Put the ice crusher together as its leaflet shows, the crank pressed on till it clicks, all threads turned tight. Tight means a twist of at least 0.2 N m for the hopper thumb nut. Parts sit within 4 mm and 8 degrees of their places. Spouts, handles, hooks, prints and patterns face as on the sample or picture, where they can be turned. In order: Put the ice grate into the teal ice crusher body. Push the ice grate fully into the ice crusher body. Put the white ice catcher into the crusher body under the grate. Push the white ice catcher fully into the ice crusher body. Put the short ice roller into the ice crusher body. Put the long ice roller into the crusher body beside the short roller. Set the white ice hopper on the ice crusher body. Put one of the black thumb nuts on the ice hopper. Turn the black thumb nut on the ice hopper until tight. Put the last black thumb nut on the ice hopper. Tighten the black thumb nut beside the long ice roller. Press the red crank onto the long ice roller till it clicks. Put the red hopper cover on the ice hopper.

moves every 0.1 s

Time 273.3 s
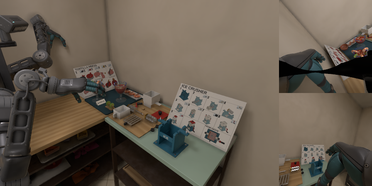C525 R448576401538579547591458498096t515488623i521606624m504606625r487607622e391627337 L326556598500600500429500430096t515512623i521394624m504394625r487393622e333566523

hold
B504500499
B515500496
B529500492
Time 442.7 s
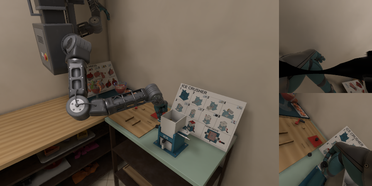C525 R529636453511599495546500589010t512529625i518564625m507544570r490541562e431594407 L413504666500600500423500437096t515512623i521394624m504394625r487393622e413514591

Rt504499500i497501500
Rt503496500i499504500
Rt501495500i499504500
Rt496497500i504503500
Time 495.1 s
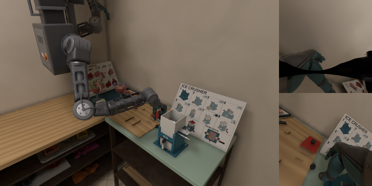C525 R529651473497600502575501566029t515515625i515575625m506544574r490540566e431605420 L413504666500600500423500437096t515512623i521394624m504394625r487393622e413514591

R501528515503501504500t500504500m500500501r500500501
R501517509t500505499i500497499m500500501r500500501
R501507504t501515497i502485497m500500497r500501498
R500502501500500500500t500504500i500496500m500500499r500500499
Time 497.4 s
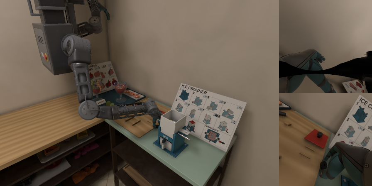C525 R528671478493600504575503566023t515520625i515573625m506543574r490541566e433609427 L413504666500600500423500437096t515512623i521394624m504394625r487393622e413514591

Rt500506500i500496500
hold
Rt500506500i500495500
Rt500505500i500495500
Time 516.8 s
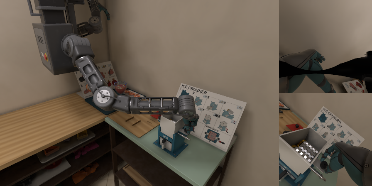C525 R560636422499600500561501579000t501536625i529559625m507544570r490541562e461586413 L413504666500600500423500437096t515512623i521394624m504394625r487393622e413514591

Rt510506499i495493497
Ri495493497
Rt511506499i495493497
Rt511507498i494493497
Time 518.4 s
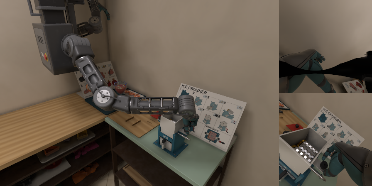C525 R560636422499600500561501579010t501529625i529565626m507544570r490541562e461586413 L413504666500600500423500437096t515512623i521394624m504394625r487393622e413514591

Rt498509500i503492499
Rt505511500i496490498
Rt509511499i494488497
Rt510507500i495492498
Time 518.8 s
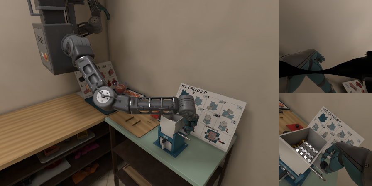C525 R560636422499600500561501579001t501536625i529559625m507544570r490541562e461586413 L413504666500600500423500437096t515512623i521394624m504394625r487393622e413514591

Rt510506499i495493498
Rt510506499
Rt510507498i494493497
Rt511508498i494493497
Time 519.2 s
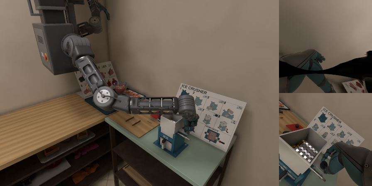C525 R560636422499600500561501579005t504533625i525561625m507544570r490541562e461586413 L413504666500600500423500437096t515512623i521394624m504394625r487393622e413514591

Rt512508497i493493496
Rt512510497i494492497
Rt511511497i495491497
Rt510512497
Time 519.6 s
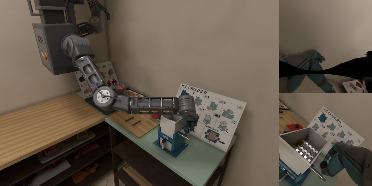C525 R560636422499600500561501579010t511529625i517565625m507544570r490541562e461586413 L413504666500600500423500437096t515512623i521394624m504394625r487393622e413514591

Rt505500500i498501500
Rt503497499i499504500
Rt502497499i500505500
Rt497498500i503503500
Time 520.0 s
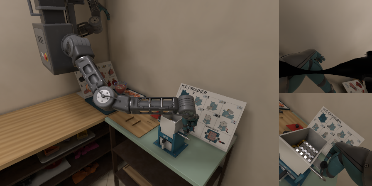C525 R560636422499600500561501579015t515526624i516569625m507544570r490541562e461586413 L413504666500600500423500437096t515512623i521394624m504394625r487393622e413514591

Rt490501500i509500500
Rt486505500i514495500
Rt487508500i513493500
Rt494509500i506492499
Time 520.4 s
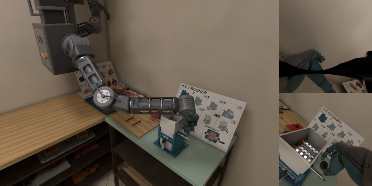C525 R560636422499600500561501579008t499530625i531564625m507544570r490541562e461586413 L413504666500600500423500437096t515512623i521394624m504394625r487393622e413514591

Rt502510499i498490498
Rt509512499i494488497
Rt511508500i494491498
Rt510507500i495492498
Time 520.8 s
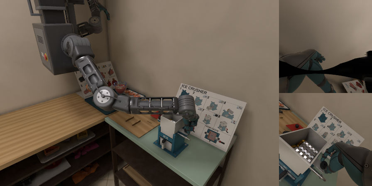C525 R560636422499600500561501579002t501535625i528560625m507544570r490541562e461586413 L413504666500600500423500437096t515512623i521394624m504394625r487393622e413514591

Rt510507499i495492497
Rt511507498i495493497
Rt512508498i494493497
Rt512508497i493492496
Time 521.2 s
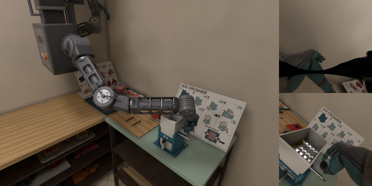C525 R560636422499600500561500579006t505532625i524563626m507544570r490541562e461586413 L413504666500600500423500437096t515512623i521394624m504394625r487393622e413514591

Rt513509497i494491496
Ri495490497
Rt510512497i496490497
Rt505500500i497500500
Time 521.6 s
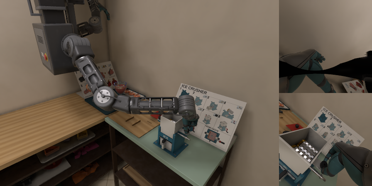C525 R560636422499600500561501579010t513529625i516565625m507544570r490541562e461586413 L413504666500600500423500437096t515512623i521394624m504394625r487393622e413514591

Rt503498500i499502500
Rt502496500i500505500
Rt499497500i502503500
Rt493499500i507501500
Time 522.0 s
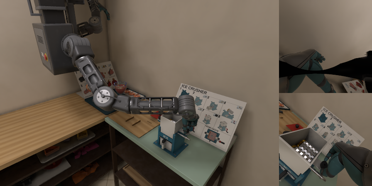C525 R560636422499600500561501579016t514525625i517569625m507544570r490541562e461586413 L413504666500600500423500437096t515512623i521394624m504394625r487393622e413514591

Rt487503500i512497500
Rt485507499i513493499
Rt491509499i509493499
Rt499510499i501491499
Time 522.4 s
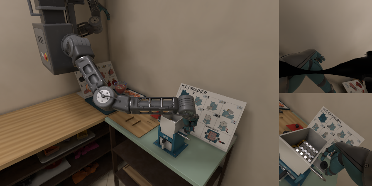C525 R560636422499600500561501579006t499532624i531562625m507544570r490541562e461586413 L413504666500600500423500437096t515512623i521394624m504394625r487393622e413514591

Rt507511499i496490498
Rt509511499i494489497
Rt510507500i495492498
Rt510506500i495493498
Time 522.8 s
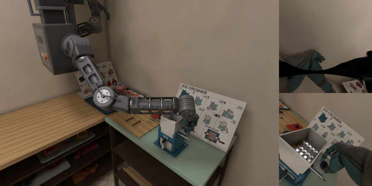C525 R560636422499600500561501579001t501536624i528559625m507544570r490541562e461586413 L413504666500600500423500437096t515512623i521394624m504394625r487393622e413514591

Rt510506499i494493497
Rt510507498i494493497
Rt511508498i494493497
Rt511509497i494492497
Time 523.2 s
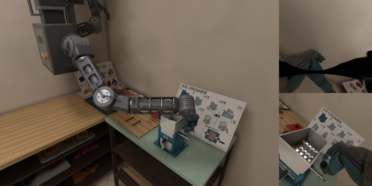C525 R560636422499600500561501579007t507532625i522563625m507544570r490541562e461586413 L413504666500600500423500437096t515512623i521394624m504394625r487393622e413514591

Rt511510497i494491497
Rt510511497
Rt509512497i498490497
Rt503499500i498502500
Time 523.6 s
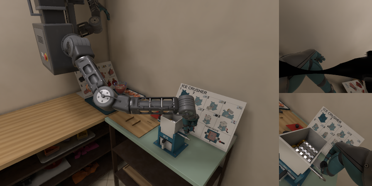C525 R560636422499600500561501579010t514529625i516564625m507544570r490541562e461586413 L413504666500600500423500437096t515512623i521394624m504394625r487393622e413514591

Rt502496499i499505499
Rt501496499
Rt496498500i505503500
Rt489501500i510499501
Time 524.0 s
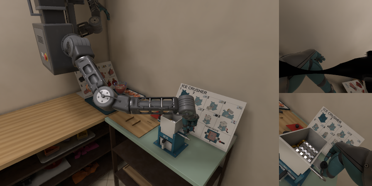C525 R560636422499600500561501579016t512525625i518569625m507544570r490541562e461586413 L413504666500600500423500437096t515512623i521394624m504394625r487393622e413514591

Rt485506500i514495500
Rt487508500i511493500
Rt496509500i505492499
Rt504511499i497490498
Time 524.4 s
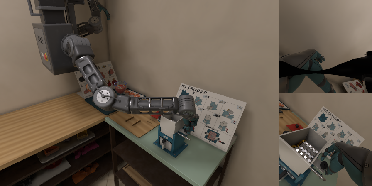C525 R560636422499600500561501579006t498532625i531562625m507544570r490541562e461586413 L413504666500600500423500437096t515512623i521394624m504394625r487393622e413514591

Rt510512499i494488497
Rt510507499i494492498
hold
Rt510506499
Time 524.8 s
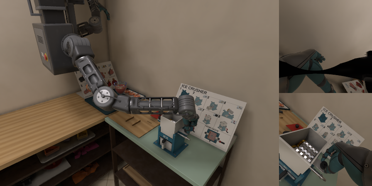C525 R560636422499600500561501579002t503535625i527560625m507544570r490541562e461586413 L413504666500600500423500437096t515512623i521394624m504394625r487393622e413514591

Rt510507498i495493497
Rt511507498i494493497
Rt512508498i494493497
Rt512509497i494492497
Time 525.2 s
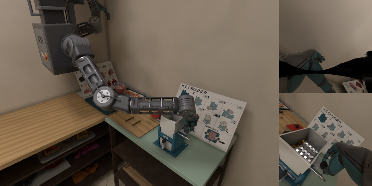C525 R560636422499600500561500579007t507531625i522563625m507544570r490541562e461586413 L413504666500600500423500437096t515512623i521394624m504394625r487393622e413514591

Rt511511497i495491497
Rt510512497
Rt505500500i497501500
Rt503498500i499504500
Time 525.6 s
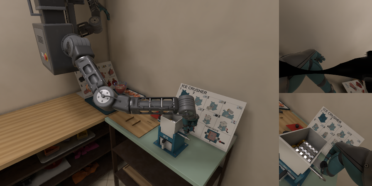C525 R560636422499600500561500579011t514528625i516565625m507544570r490541562e461586413 L413504666500600500423500437096t515512623i521394624m504394625r487393622e413514591

Rt502496499i499505499
Rt498497499i503504499
Rt491500500i508501500
Rt486504500i513496500
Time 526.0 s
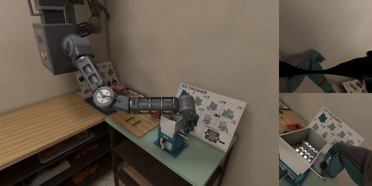C525 R560636422499600500561501579016t509526625i521569625m507544570r490541562e461586413 L413504666500600500423500437096t515512623i521394624m504394625r487393622e413514591

Rt486508500i513493500
Rt492509500i507492500
Rt501510499i500491499
Rt508512499i495489498
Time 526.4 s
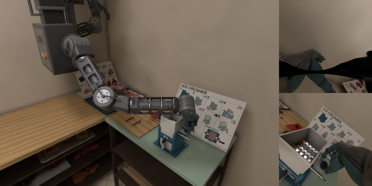C525 R560636422499600500561501579001t500536625i530559625m507544570r490541562e461586413 L413504666500600500423500437096t515512623i521394624m504394625r487393622e413514591

Rt510511498i494489497
Rt510506500i495493498
Rt510506499i495493497
Rt510506499i494493497
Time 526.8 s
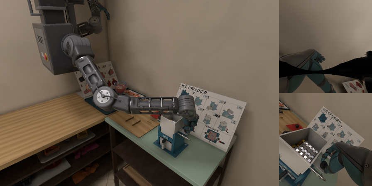C525 R560636422499600500561501579002t503534625i527560625m507544570r490541562e461586413 L413504666500600500423500437096t515512623i521394624m504394625r487393622e413514591

Rt511507498i494493497
Rt512508498i494493497
Rt512509497i494492497
Rt512510497i494491497
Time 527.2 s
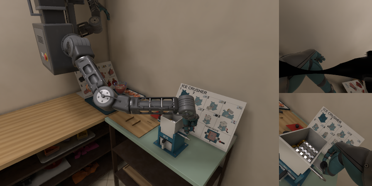C525 R560636422499600500561501579009t508530625i520563625m507544570r490541562e461586413 L413504666500600500423500437096t515512623i521394624m504394625r487393622e413514591

Rt511511497
Ri498490497
Rt504499500i498503500
Rt502497500i499505500
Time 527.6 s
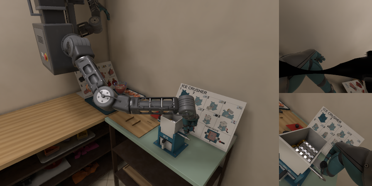C525 R560636422499600500561500579012t513528625i515566625m507544570r490541562e461586413 L413504666500600500423500437096t515512623i521394624m504394625r487393622e413514591

Rt501497499i501505499
Rt495499499i506502499
Rt488503500i511498500
Rt485506500i513494500
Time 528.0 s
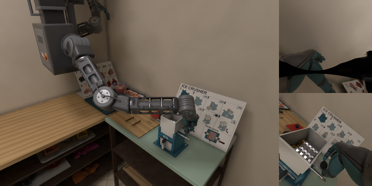C525 R560636422499600500561501579014t506527625i524568625m507544570r490541562e461586413 L413504666500600500423500437096t515512623i521394624m504394625r487393622e413514591

Rt489508500i510492500
Rt497509499i503492499
Rt506511499i497490498
Rt510512499i494489498
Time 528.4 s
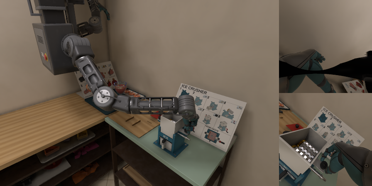C525 R560636422499600500561501579001t500536624i529560624m507544570r490541562e461586413 L413504666500600500423500437096t515512623i521394624m504394625r487393622e413514591

Rt511507500i495492498
Ri495492498
Rt511507499i495493497
Rt511507498i494493497
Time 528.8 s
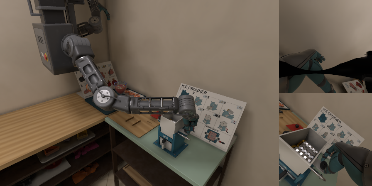C525 R560636422499600500561501579004t503534625i527561625m507544570r490541562e461586413 L413504666500600500423500437096t515512623i521394624m504394625r487393622e413514591

Rt512508498i494493497
Rt512509497i493492496
Rt512510497i494491496
Rt512511497i495490497
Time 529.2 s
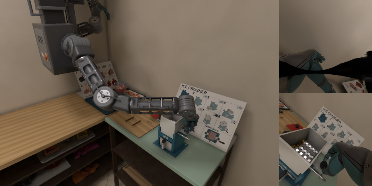C525 R560636422499600500561501579009t509530625i518565625m507544570r490541562e461586413 L413504666500600500423500437096t515512623i521394624m504394625r487393622e413514591

hold
Rt505499500i498501500
Rt502497500i499503500
Rt501496500i500504500
